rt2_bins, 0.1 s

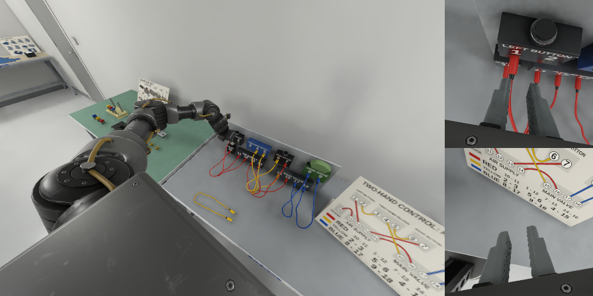R 517 -380 342, 22 11 -97, 48 -88 1, 20. L 646 431 208, 48 2 -88, 3 -100 0, 20. Base. Head 39 46. Camera 113 50 809, 54 44 -72, 63 -78 0

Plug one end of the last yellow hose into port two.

0 128 128 128 128 128 128 208 119 122 129 128 128 114 208 128 128 128 128 128
